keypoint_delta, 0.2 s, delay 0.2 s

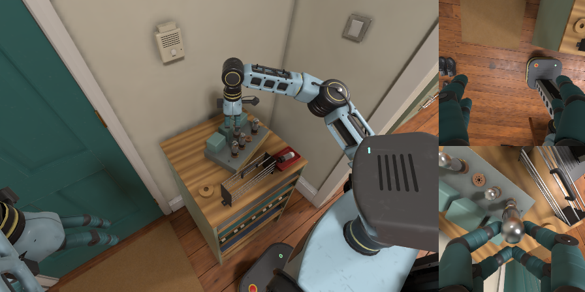R 24 543 558, -1 100 0, 0 0 -100, 21, tips 19 -18 129, 19 19 131, -19 5 126, -19 -5 126. L -265 365 70, 0 100 0, 75 0 66, 112, tips 19 66 131, 19 -66 131, -19 -66 131, -19 66 131. Base. Camera 1592, -3 77 64, 100 4 0

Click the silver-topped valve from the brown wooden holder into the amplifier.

R551501575518500481486500522t499532483i499454466m500471477r500529477 L500500500500500500500500500 B500500500
